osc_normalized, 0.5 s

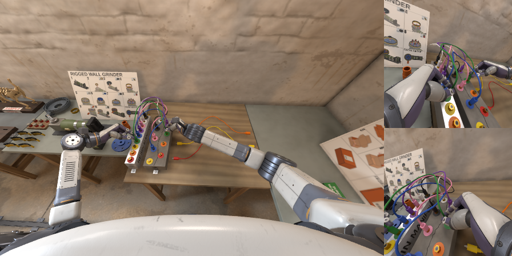R 560 138 100, 4 77 -63, 100 -4 1, 0, tips 18 37 126, 17 54 126, 7 45 63, -10 43 56, -22 42 51. L 497 303 119, -1 -83 -56, -100 4 -4, 0, tips 18 -38 125, 16 -54 126, 7 -45 63, -10 -43 56, -22 -42 51. Base. Head 0 52. Camera 125 0 655, 62 0 -78, 0 -100 0

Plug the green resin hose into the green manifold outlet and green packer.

[-0.012, -0.156, 0.131, -0.023, -0.116, 0.000, 0.74, -0.010, -0.156, 0.022, -0.021, 0.152, 0.024, 0.000, -0.007, 0.062, 0.003, -0.012, 0.061, 0.001, -0.013, 0.042, 0.003, 0.146, 0.145, 0.021, -0.236, 0.006, 0.77, -0.006, 0.145, 0.025, -0.022, -0.161, 0.027, 0.000, 0.014, 0.048, 0.001, 0.017, 0.056, 0.002, 0.014, 0.050, 0.000, 0.000, 0.000, 0.000, 0.000]
